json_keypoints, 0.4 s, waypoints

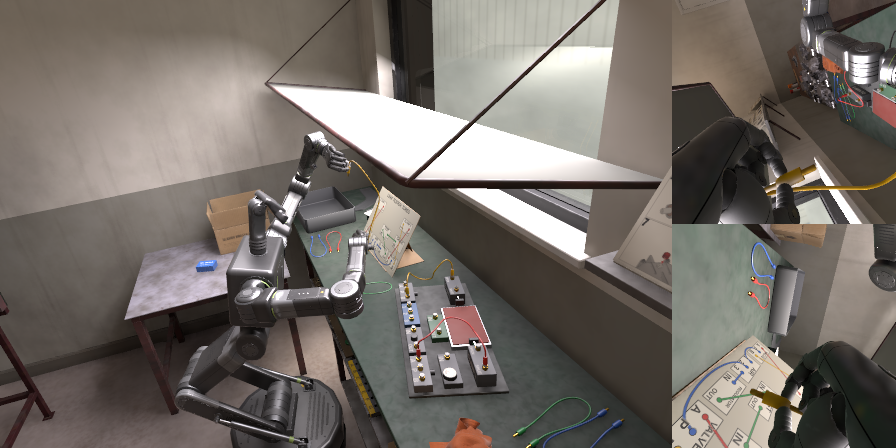R 473 207 169, 61 60 -51, -67 74 6, 0, tips 17 36 106, 19 57 108, 6 43 68, -9 40 61, -21 40 55. L 433 225 514, 89 -23 -40, 25 97 0, 1, tips 17 -36 106, 19 -57 108, 6 -46 63, -10 -44 55, -22 -42 50. Base. Camera 471 -1361 1025, -7 90 -42, 99 2 -13
{"right": {"points": [399.3, 135.0, 231.0, 479.3, 199.9, 168.7, 465.8, 214.6, 170.0], "thumb": [17.4, 36.4, 105.5], "index": [18.7, 57.4, 107.7], "middle": [6.2, 43.1, 68.1], "ring": [-9.5, 40.2, 60.8], "little": [-20.7, 39.8, 55.2]}, "left": {"points": [326.4, 252.1, 561.7, 435.5, 235.1, 513.5, 430.4, 215.0, 513.5], "thumb": [17.3, -35.5, 105.7], "index": [18.8, -57.0, 107.7], "middle": [6.3, -45.6, 62.5], "ring": [-9.9, -43.7, 55.2], "little": [-21.9, -42.0, 50.3]}, "base": [0.0, 0.0, 0.000]}

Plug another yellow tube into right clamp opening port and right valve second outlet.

{"right": {"points": [399.0, 135.4, 231.0, 479.1, 200.3, 168.7, 465.6, 215.0, 170.0], "thumb": [20.4, 55.6, 93.8], "index": [22.7, 37.4, 94.4], "middle": [6.2, 43.1, 64.2], "ring": [-9.4, 41.1, 57.1], "little": [-20.9, 40.6, 52.5]}, "left": {"points": [326.0, 252.7, 561.7, 435.1, 235.3, 513.6, 430.2, 215.9, 513.6], "thumb": [19.1, -45.2, 100.7], "index": [20.4, -48.0, 102.8], "middle": [6.4, -45.6, 62.6], "ring": [-10.1, -43.2, 55.7], "little": [-21.2, -41.2, 51.2]}, "base": [0.5, -1.0, -0.002]}
